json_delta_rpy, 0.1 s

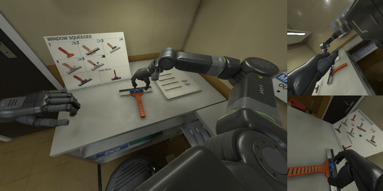R 466 -238 888, 0 -1 -100, 76 65 0, 50, tips 15 15 125, 23 79 126, 6 80 126, -10 41 66, -22 39 60. L 356 89 986, -7 -47 -88, 12 87 -47, 0, tips 64 -95 80, 23 -80 105, 5 -84 111, -13 -78 106, -32 -69 91. Base. Head -29 44. Camera 126 -40 1288, 53 -35 -77, -48 -87 6

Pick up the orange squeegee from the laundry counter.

{"right": {"position": {"x": -0.6, "y": 1.4, "z": -0.4}, "rotation": {"roll": 0.0, "pitch": 0.0, "yaw": 4.1}}}
